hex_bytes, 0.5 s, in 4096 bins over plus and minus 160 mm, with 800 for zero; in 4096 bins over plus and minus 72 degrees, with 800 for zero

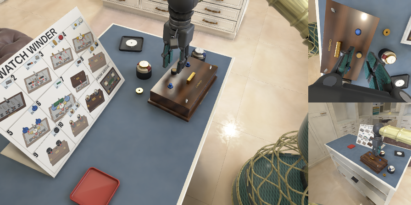R 84 542 646, -1 100 -1, -85 0 52, 39. Base. Camera 653, 2 76 65, 100 -3 0

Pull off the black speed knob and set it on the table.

7F77FF81B800800800A61800800800
